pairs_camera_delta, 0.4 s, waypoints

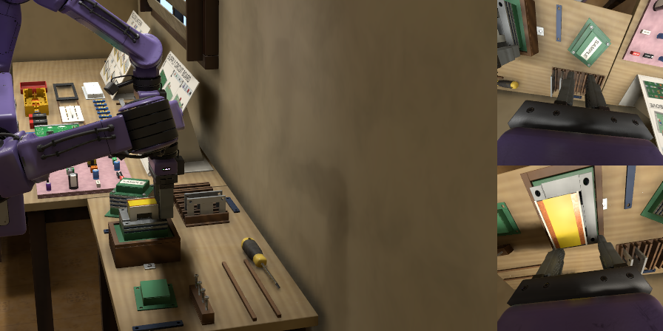R -191 93 1802, -1 94 35, -28 -34 90, 63. L -246 -70 1952, -2 94 35, -28 -34 90, 24. Base. Camera 1591, 2 -94 -35

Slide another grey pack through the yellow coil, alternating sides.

R: position x=+0 y=-1 z=+0 rotation rx=+0.0 ry=+0.0 rz=+0.1 grip=+15 | L: rotation rx=+0.0 ry=+0.0 rz=-0.1 | base forward=+0 left=+0 turn_left=+0.0
